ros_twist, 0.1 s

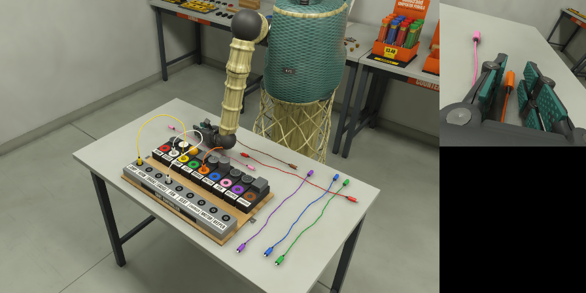R 498 -327 29, -50 -81 -30, -85 52 0, 27. Base. Camera 1792 375 1034, -72 -34 -60, -41 91 -1

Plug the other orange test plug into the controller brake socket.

twist: {linear: {x: 0.000, y: 0.000, z: 0.000}, angular: {x: 0.00, y: 0.00, z: 0.00}}
gripper: {position: 0.000}
cmd_vel: {linear: {x: 0.000, y: 0.000}, angular: {z: 0.00}}
